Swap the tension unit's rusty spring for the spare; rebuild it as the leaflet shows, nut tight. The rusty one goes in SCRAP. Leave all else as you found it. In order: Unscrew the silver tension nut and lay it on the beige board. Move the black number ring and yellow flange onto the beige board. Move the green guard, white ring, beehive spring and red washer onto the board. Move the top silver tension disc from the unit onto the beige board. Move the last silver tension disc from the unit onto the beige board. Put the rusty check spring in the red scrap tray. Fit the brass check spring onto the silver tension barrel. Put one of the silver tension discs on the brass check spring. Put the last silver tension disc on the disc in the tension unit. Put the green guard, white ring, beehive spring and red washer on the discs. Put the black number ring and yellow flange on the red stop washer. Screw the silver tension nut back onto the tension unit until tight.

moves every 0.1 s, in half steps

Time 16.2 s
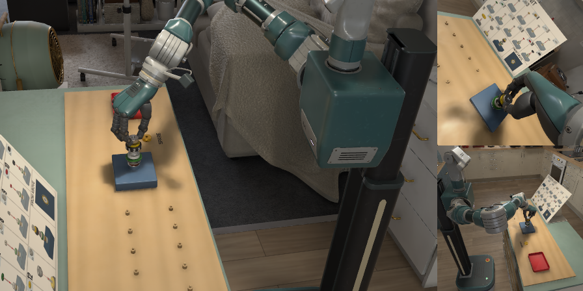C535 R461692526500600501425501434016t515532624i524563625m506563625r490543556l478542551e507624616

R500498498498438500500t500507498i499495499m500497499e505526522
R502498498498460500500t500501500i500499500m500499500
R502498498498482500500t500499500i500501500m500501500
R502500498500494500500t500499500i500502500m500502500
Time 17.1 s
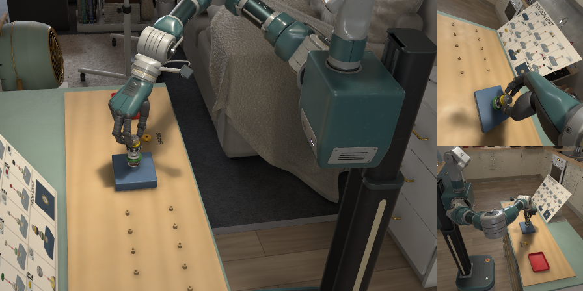C535 R461692526500600500445500417029t515525625i525569626m506570625r490542558l478541552e507628619

R502498498l501499504
R502498498500514500500
R502500498500542500500r500500502l500500502
R504500498500564500500r500500502e494490488
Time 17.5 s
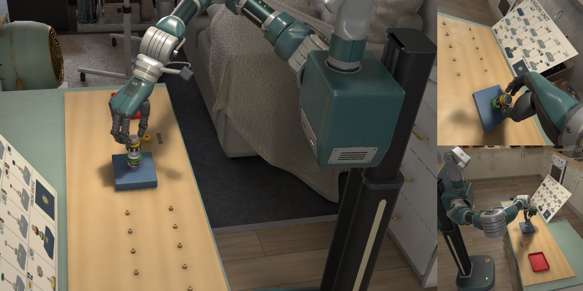C535 R461692526500600500434500425032t515523624i524570626m506570625r490541563l478540556e508626618

R504498496500574500500e483500477
R502500496500586500500r500500502l500500502
R502500496502596502500
R502498496502608502500
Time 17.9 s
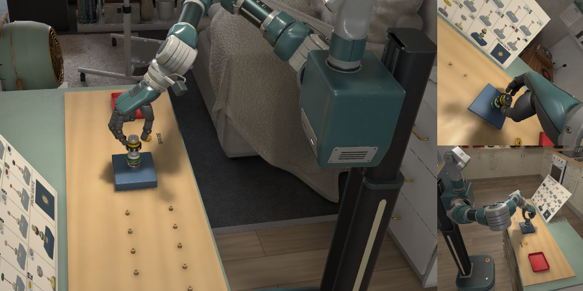C535 R461692526500600500403500477032t515523624i524570626m506570625r490541565l478540559e503623610

R502498496502616500500l501499501e462468394
R502500496502620500500
R502500498502622500500r500499500
R502500498502622500500e472500397
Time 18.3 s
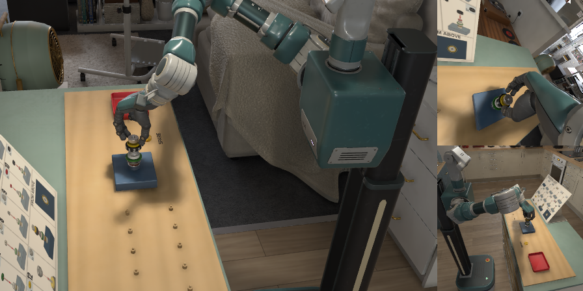C535 R461692525499600499420500559032t515523624i524570626m506570625r490541566l479539560e495619588

R504500498502622498500e484494401
R504500498502622498500e491496412
R502498498502624498500
R502498498500624498500
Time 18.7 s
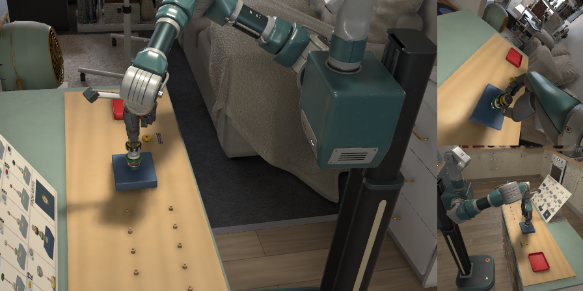C535 R461692525499600500497500600032t515523624i524570626m506570625r490540566l479539560e492619571

R502500498500622500500
R502500500500620500500e486530487
R502500498500620500500
R502498498500620500500
